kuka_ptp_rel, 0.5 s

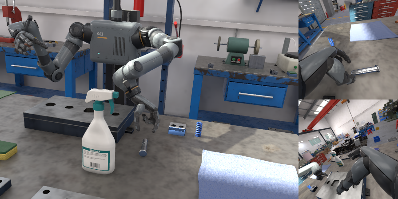R joints 19 22 21 127 72 -81 48, 544 -198 305, 7 92 -40, 99 -2 13, 96, tips 17 -13 122, 29 106 124, 6 107 125, -18 107 121. L joints 74 53 -76 62 -126 89 -33, 690 348 59, 43 7 -90, 34 -93 10, 27, tips 17 -17 124, 26 -76 125, 6 -44 75, -13 -40 67. Torso joints 610. Camera 1635 533 507, -93 -18 -32, -21 98 7

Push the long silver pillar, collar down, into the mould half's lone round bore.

R: PTP_REL {A1 -0.04, A2 0.00, A3 0.04, A4 0.11, A5 0.02, A6 -0.02, A7 0.04}
L: PTP_REL {A1 -1.23, A2 -5.30, A3 -0.32, A4 -8.39, A5 -1.01, A6 -3.01, A7 -0.73}
L: GRIP(24.4)
L: SET_thumb({thumb_x 0.1, thumb_y -0.3, thumb_z 0.0})
L: SET_index({index_x 0.0, index_y 0.4, index_z 0.0})
L: SET_middle({middle_x 0.0, middle_y -0.5, middle_z -0.2})
L: SET_ring({ring_x 0.0, ring_y -1.0, ring_z -0.4})
